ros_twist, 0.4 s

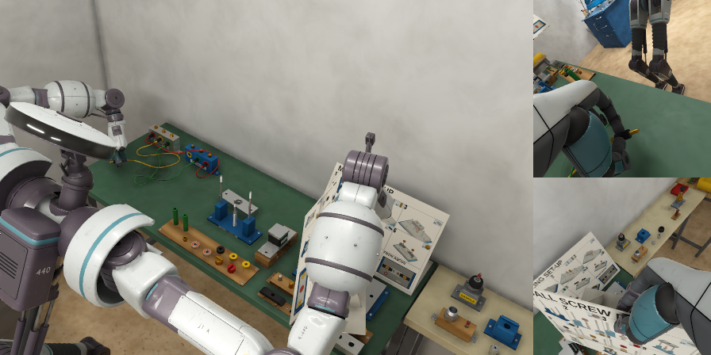R 516 -585 1285, 27 61 -75, 38 -78 -50, 0, tips 20 49 153, 29 65 153, 5 66 154. L 627 452 860, 1 0 -100, 52 85 1, 0, tips 23 -46 131, 28 -72 135, 9 -55 79. Base. Camera -431 -896 2150, 66 40 -63, 56 -83 6

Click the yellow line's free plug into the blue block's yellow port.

right_twist: {linear: {x: 0.000, y: 0.000, z: 0.000}, angular: {x: 0.00, y: 0.00, z: 0.00}}
right_gripper: {position: 0.000}
right_thumb: {thumb_x: 0.000, thumb_y: 0.000, thumb_z: 0.000}
right_index: {index_x: 0.000, index_y: 0.000, index_z: 0.000}
right_middle: {middle_x: 0.000, middle_y: 0.000, middle_z: 0.000}
left_twist: {linear: {x: 0.100, y: -0.088, z: 0.079}, angular: {x: 0.06, y: -0.02, z: 1.29}}
left_gripper: {position: 0.000}
left_thumb: {thumb_x: 0.004, thumb_y: 0.000, thumb_z: -0.001}
left_index: {index_x: 0.002, index_y: 0.002, index_z: -0.005}
left_middle: {middle_x: 0.000, middle_y: 0.000, middle_z: 0.000}
cmd_vel: {linear: {x: 0.000, y: 0.000}, angular: {z: 0.000}}
